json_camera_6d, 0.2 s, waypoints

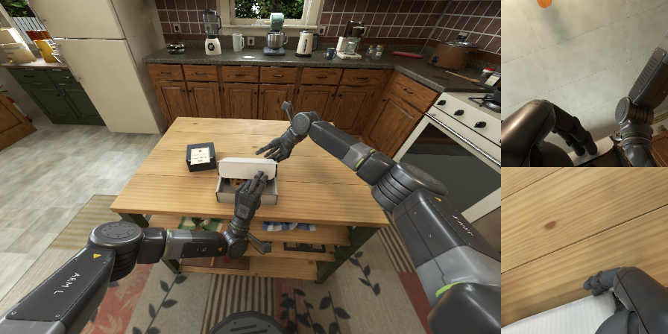R 51 -48 713, -83 48 29, 38 11 92, 96, tips 15 -12 123, 24 106 124, 6 107 125, -10 40 66, -22 39 60. L 41 41 573, 42 -73 54, 0 60 80, 11, tips 13 -36 124, 23 -57 125, 5 -67 127, -10 -43 56, -22 -42 51. Base. Camera 553, 1 -73 -69
{"right": {"position": [0.051, -0.048, 0.713], "rotation": [-0.409, -0.871, 0.272, 0.379, 0.109, 0.919], "gripper": 0.096, "thumb": [0.015, -0.012, 0.123], "index": [0.024, 0.106, 0.124], "middle": [0.006, 0.107, 0.125], "ring": [-0.010, 0.040, 0.066], "little": [-0.022, 0.039, 0.060]}, "left": {"position": [0.041, 0.041, 0.573], "rotation": [0.907, 0.335, -0.256, 0.003, 0.601, 0.800], "gripper": 0.011, "thumb": [0.013, -0.036, 0.124], "index": [0.023, -0.057, 0.125], "middle": [0.005, -0.067, 0.127], "ring": [-0.010, -0.043, 0.056], "little": [-0.022, -0.042, 0.051]}, "base": [0.000, 0.000, 0.000]}

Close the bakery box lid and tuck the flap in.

{"right": {"position": [0.049, -0.042, 0.713], "rotation": [-0.508, -0.826, 0.243, 0.344, 0.064, 0.937], "gripper": 0.096, "thumb": [0.015, -0.012, 0.123], "index": [0.024, 0.105, 0.124], "middle": [0.004, 0.102, 0.125], "ring": [-0.010, 0.041, 0.066], "little": [-0.021, 0.039, 0.060]}, "left": {"position": [0.041, 0.051, 0.579], "rotation": [0.907, 0.294, -0.302, -0.006, 0.725, 0.689], "gripper": 0.018, "thumb": [0.015, -0.030, 0.123], "index": [0.023, -0.063, 0.124], "middle": [0.005, -0.064, 0.124], "ring": [-0.010, -0.043, 0.060], "little": [-0.021, -0.040, 0.056]}, "base": [0.000, 0.000, 0.000]}
